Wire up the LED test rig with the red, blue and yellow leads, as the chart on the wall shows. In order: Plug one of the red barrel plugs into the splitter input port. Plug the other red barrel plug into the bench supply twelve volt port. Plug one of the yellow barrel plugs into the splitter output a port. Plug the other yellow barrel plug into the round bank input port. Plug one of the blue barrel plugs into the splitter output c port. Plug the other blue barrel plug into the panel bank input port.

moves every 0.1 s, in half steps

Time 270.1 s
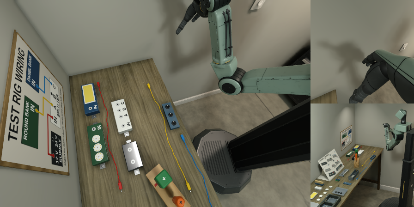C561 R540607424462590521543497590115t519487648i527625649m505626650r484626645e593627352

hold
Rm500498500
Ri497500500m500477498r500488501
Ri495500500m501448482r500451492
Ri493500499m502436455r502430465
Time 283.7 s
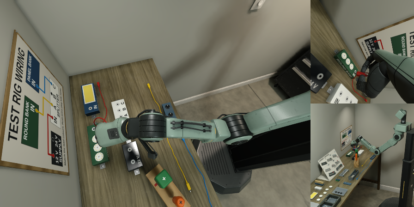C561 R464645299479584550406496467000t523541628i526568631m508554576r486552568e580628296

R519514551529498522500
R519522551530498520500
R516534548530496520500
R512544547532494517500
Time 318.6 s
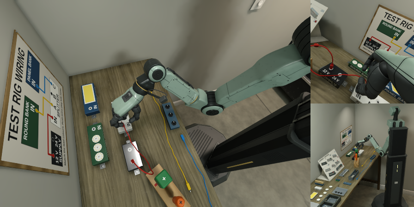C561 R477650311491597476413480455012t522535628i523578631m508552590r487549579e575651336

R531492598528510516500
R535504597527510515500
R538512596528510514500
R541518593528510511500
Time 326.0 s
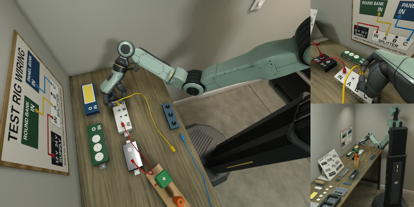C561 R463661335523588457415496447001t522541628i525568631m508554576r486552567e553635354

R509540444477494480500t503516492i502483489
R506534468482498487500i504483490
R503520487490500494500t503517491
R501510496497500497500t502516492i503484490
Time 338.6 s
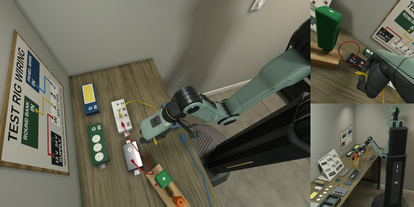C561 R504655294505600501404505472000t522541629i524568631m508554576r487552568e589655325

R416462509533508510500
R411468511534508513500
R410474512534508513500
R409482514534510513500
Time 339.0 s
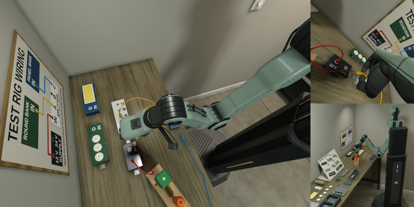C561 R484648298498597525402504480001t523541628i524568631m508554576r487552567e573648317

R407488512532510515500
R406498514532508515500
R406506517532506515500
R408516518532506515500
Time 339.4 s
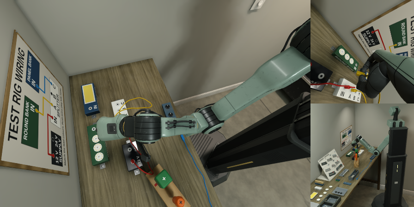C561 R464646302493587548401499487001t523541628i524568631m508554576r487552567e563641311

R409524519534504516500
R414532521534502516500
R419542523534500513500
R428552525535496512500
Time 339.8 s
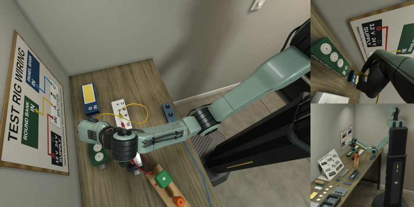C561 R444651308488571569401493490001t523541628i524568631m508554576r487552567e556636307

R439558524533494510500
R456562520529492509500
R468558515525494508500
R485546508517496504500
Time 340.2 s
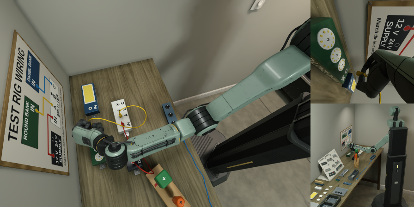C561 R433662312482552583402490485001t523541628i524568631m508554576r487552567e552632306

R495528503510496504500
R500516503t501515492i503485490
Rt500511495i502489493m500501499
Rt500507497i501492495r500500499
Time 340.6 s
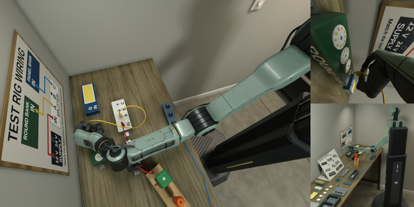C561 R433665313480548585402489483000t523542628i527568631m508554575r487552567e552632306

hold
hold
Rm500499501r500500501
hold
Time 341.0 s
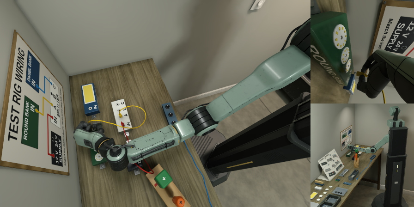C561 R433665313480548585402489483001t522541628i525568631m508554575r487552567e552633306

R502506501
R502512501
R502514501
R502514501
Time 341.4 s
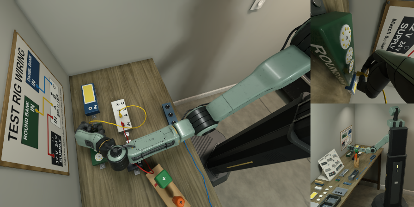C561 R433668313480548585402489483001t522541628i525568631m508554576r487552567e553633306

R500512500
R500510500
R501510498
R502512501t502509496i502490494
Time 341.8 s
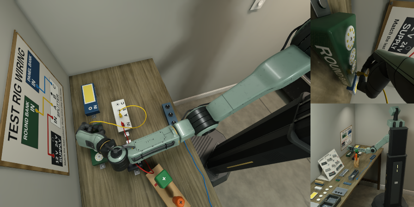C561 R433669313480548585402489483001t522541628i525568631m508554576r487552567e552632306

Rt502510495i502488493
Rt503512495i502487493
R502508501t503514494i502485492
Rt504516492i503484490
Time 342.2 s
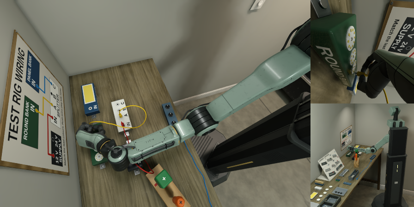C561 R433669313480548585402489483000t522542628i526568631m508554576r487552567e552632306

Ri502483490
Rt504518490i502480487
Rt504520489i504479486
R500508503t505521488i504478485
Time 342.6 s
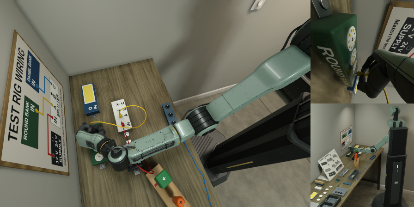C561 R433670313480548585402489483000t521542628i525568631m508554576r487552567e552632306

R502510504
R502510504
R500514503
R502518501
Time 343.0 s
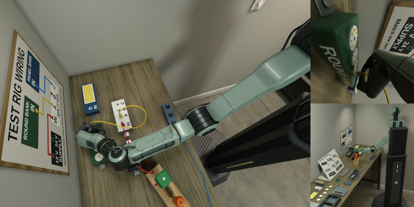C561 R433671313480548585402489483000t522542628i524568631m508554576r487552567e552632306

R502520501
R502522501
R502526501
R502528501
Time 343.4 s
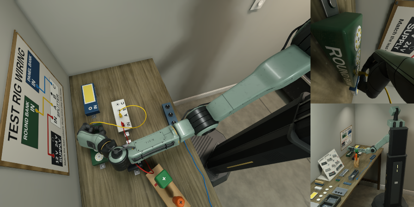C561 R433672313480548585402489483000t521542627i524568631m508554576r487552567e552632306

R502526501t504520489
R500502500
hold
hold
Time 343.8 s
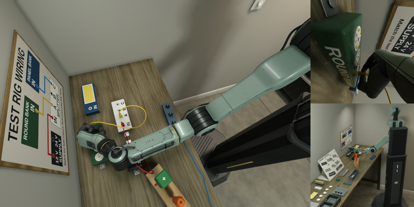C561 R433672313480548585402489483000t521542627i524568631m508554576r487552567e552632306

R500502500
hold
hold
R502500501
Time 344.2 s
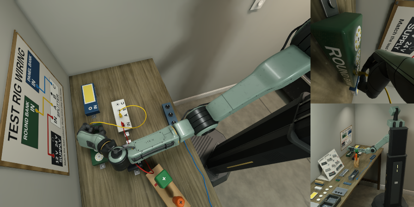C561 R433672313480548585402489483000t521543627i524568631m508554576r487552567e552632306

hold
R500498500
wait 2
Rt503517492i504481488r500500499
Rt503513494i503485491m500501498r500501498
R502498501t502509496i502489493
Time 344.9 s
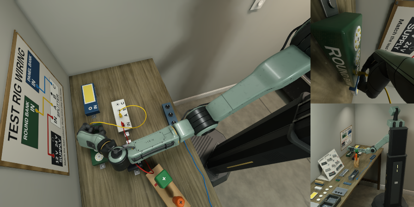C561 R433672313480548585402489483000t521542627i525568632m508554575r487552566e552632306

Rt502511495i502487492m500500499r499500500
Rt502513494i501485491m500500501r500499501
Rt501509496i501488493
Rt501511495i499487492
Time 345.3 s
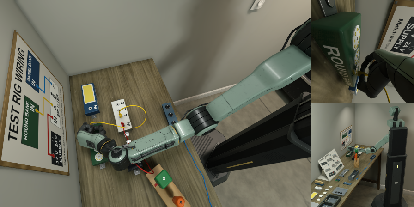C561 R433672313480548585402489483000t522542627i527568632m508555575r486552567e552632306

Rt501509496i500489493
Rt502504499i503495498
Rt501500500i503500500
Rt500499500i501501500
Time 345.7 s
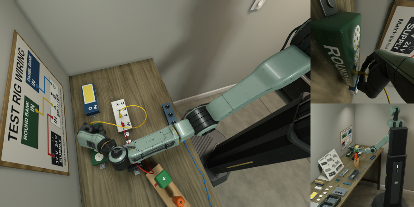C561 R433672313480548585402489483002t522541628i527569632m508555575r487552567e552632306

R501502498
R502494491498500499500t500499500i501501500
R506480484496500499500t500497500i501502500
R511456472490498496500t501492500i500508499m500499504r500499503
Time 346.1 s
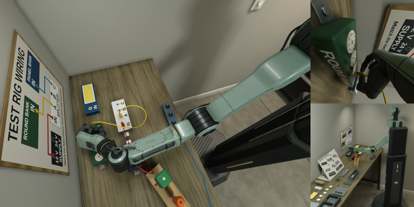C561 R434669311480551584402490483005t522539628i528572632m508555575r487552567e553633305

R517438462482496493500t500493501i498508499m500499507r500498506
R525422453477494490500t500496501i496505499m500500507r500499506
R532414448472494489500t500500501m500500507r500499507
R540412450471494488500t500501500i497500499m500499506r500499506
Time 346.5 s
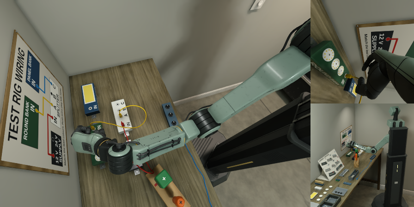C561 R440652300480567572402493480013t522534629i524578631m508554585r487550575e555634304

R549414452471496485500m500499505r500498505
R561424457471496485500m500499504r500499503
R574434463473496485500
R588454475478498486500
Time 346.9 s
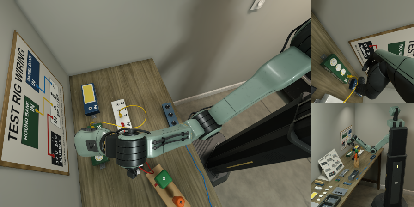C561 R455637290485582556403498476012t522535628i523578630m508552589r487548579e556634303

R598470484482500490500
R605492498488500492500
R607512508494500492500
R605526514
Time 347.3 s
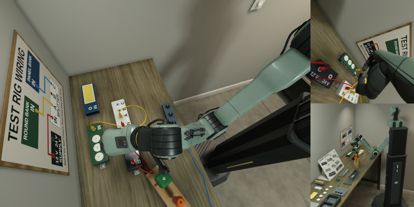C561 R478637290488587548403500475012t522535628i523578630m508552589r487548579e566641305

R602534517
R599542520503500497500
R597546523504500498500
R595550524504500501500
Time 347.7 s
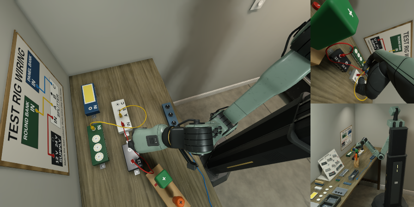C561 R499646294487586549403500474012t522535628i523578630m508552589r487548579e583651312

R597552523504500501500
R595552521504498498500
R595552521503498500500
R596552520
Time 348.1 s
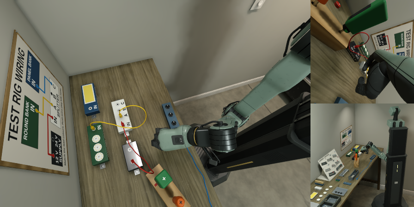C561 R520657298485585551404500472012t522535628i523578630m508552589r487548579e605658324

R595550519500498500500
R596550514497496497500
R592548510494494498500
R570538505493494496500
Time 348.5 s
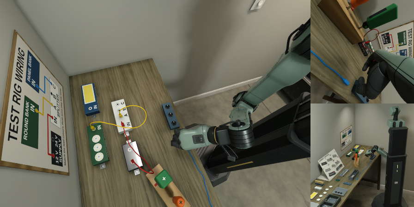C561 R541667301483586548405499468012t522535628i523578630m508552589r487548579e623658343

R546528502492496493500
R521518500494498495500
R504510498
hold
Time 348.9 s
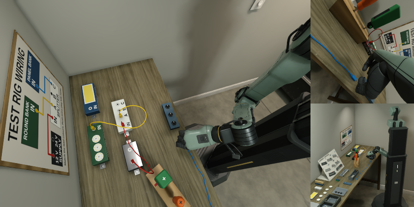C561 R545670300484588544406500466012t522535628i523578630m508552589r487548579e628657349

R500502500
hold
hold
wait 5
R497502503510500504500
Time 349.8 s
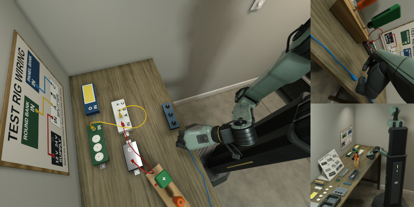C561 R545670301484588545406500467012t522535628i523578630m508552589r487548579e628657349

R495506509520500507500
R496514510526500509500
R498520509531500511500
R498526506532500512500
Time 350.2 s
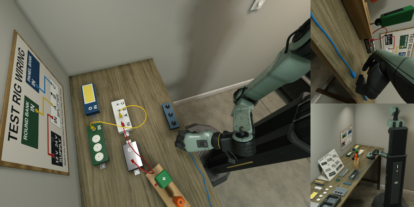C561 R544673303478575563406500467012t522535628i523578630m508552589r487548579e625657350

R497530503532500512500
R499534502525500508500
R500534500516500506500
R502528501
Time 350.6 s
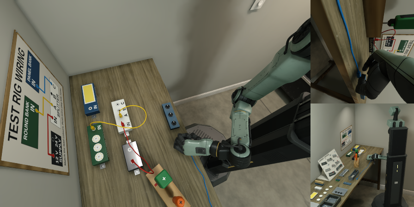C561 R543680304474562574406500467012t522535628i523578630m508552589r487548579e623657350

R502520501
R500514500
R500508500
hold
hold
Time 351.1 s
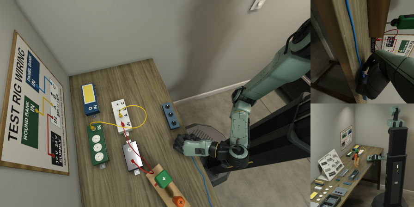C561 R543682304474562574406500467012t522535628i523579630m508552589r487548579e624657350

Rt500503500i500497500
Rt500504500i500496500
Ri500495500
Rt500503500i500495500
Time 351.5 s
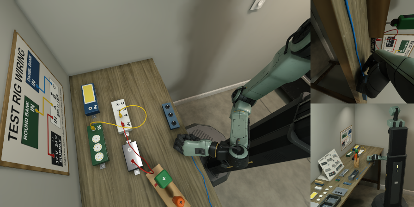C561 R543682304474562574406499467007t522538628i523576631m508552589r487548579e624657350

Ri500495500
Ri500495500
Rt500501500i501495500
Rt500502500i501495500
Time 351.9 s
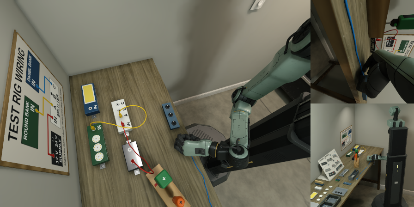C561 R543682304474562574406499467003t522540628i524572631m508552589r487548579e624657350

Rt500503501i501494500
Rt500503500
Rt500501499i500497498
Rt501508495i502491494m500500497r500500497
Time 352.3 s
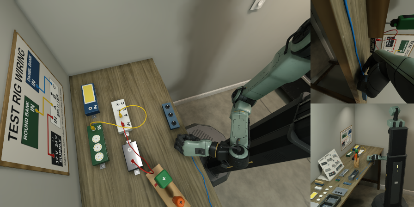C561 R543682304474562574406499467001t522541629i524570631m508552589r487548579e624657350

Rt502514492i503485491m500499496r500500496
Rt502515492i503484491
R500498503t502516492m500500496r500500497
R500490503497500497500i502483491m500500496r500500497
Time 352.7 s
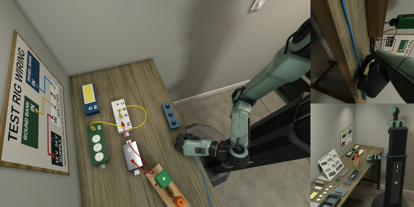C561 R543681304474563573406499467000t522543628i530569630m508552584r487548575e624657350

R494474510492504493500m500500496r500500497
R482448521488512492500t502514493i497486492m500500496r500501497
R470436532484516491500t502512494i498488493m500500496r500501497
R461438543481518491500t503513493i501486492m500500496r500501497
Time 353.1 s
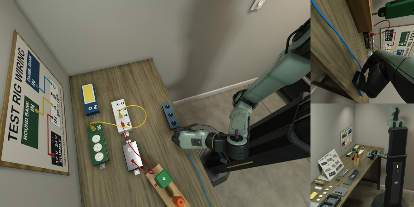C561 R539671310485572568403502476000t522542628i524569631m508552579r487549571e624658346

R456446551480520493500t503516492i503485491m500501497r500501497
R454454553481518494500t503517491i503484490
R457460553483514496500m500502499r500501498
R457464553483514496500i502484490r500502499
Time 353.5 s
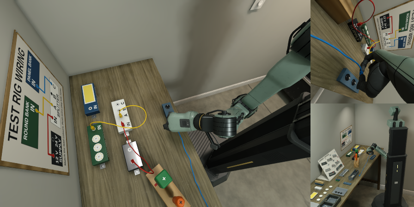C561 R530661321497582557401505488000t522543628i531568631m508553576r487551568e620659337

R456470554481512497500i498484490
R456474554480512499500
R456476554480510499500
R453478554482508500500
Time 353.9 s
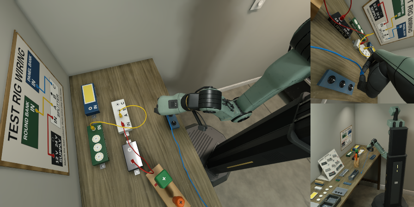C561 R520656333503590544400505495000t521543628i524569631m508554576r487552567e610659332

R452482556480508501500
R452484556479508500500
R448486558476506500500
R446488559475504502500
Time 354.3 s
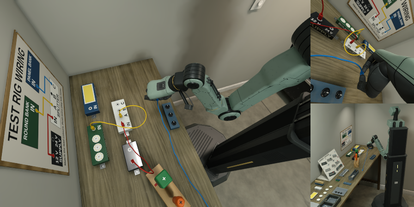C561 R509653344505596527400505500000t521543628i524569631m508554576r487552567e597657333

R442490561473502503500t505516491
R434492562470502504500
R429496560466500505500
R427502554465498504500
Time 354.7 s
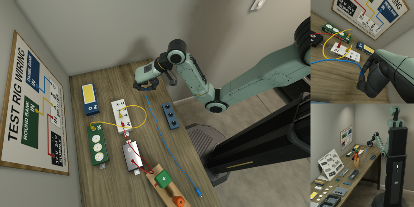C561 R494652357503600503400503499000t523542628i524569631m508554576r487552567e584653342

R427506542465494504500
R427510529465492504500
R429514518465492504500
R429518505465492504500
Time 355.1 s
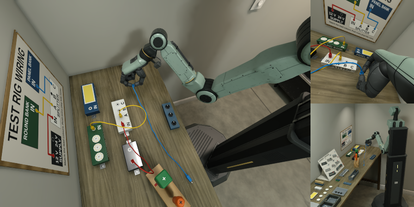C561 R478654362502597476400501492000t523542628i524569631m508554576r487552567e573648352

R430522490465492504500
R431528472465490501500
R434534454466490500500
R440542438466492497500
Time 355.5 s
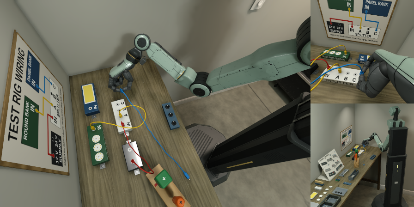C561 R463660354506587451401498485000t523542628i524569631m508554576r487552567e564642357

R453544438469496497500
R474538457479500497500
R490528475489500501500
R498516487494500500500t502516492i503485491
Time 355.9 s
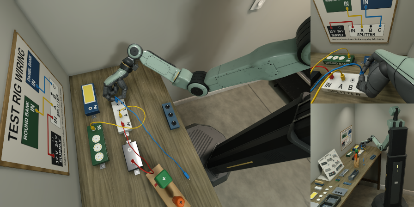C561 R458667346508579439401498483000t523542628i524569631m508554576r487552567e560640357

R500508494t501511495i502489494m500500499r500500499
R500504497t501507497i501493496
hold
hold
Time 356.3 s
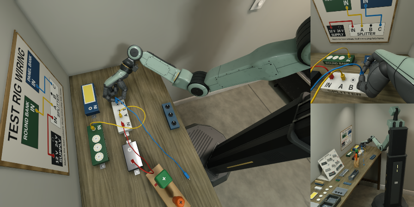C561 R458667346508579439401498484000t523542629i524569631m508554575r487552566e560640357

Rr500500501
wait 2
R500502500500500503500
R500506500
R500510500
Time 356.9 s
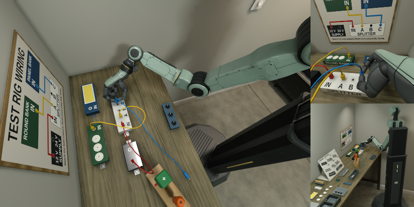C561 R458668346508579439401497484000t523542629i524569631m508554575r487552567e561640356

R500512500
R500512500
R500510500
R500510500
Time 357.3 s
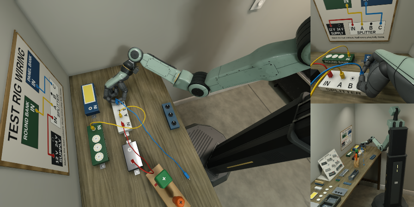C561 R458671346507579439401497484000t523542628i524569631m508554575r487552567e561640356

R500508500
R500506500t501509495i502491495
Rt501511495i502489495
Rt501513494i502488494
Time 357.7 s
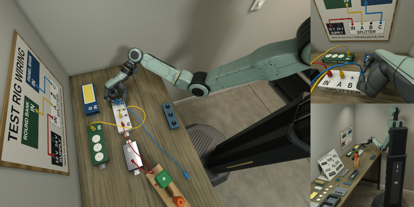C561 R458671346507579439401496484001t523542628i524569631m508554575r487552567e561640356

Rt502514493i503486492
Rt502519490i504483489m500500501
R500506497t503521488i504480487
R500506497t503522488i503479487
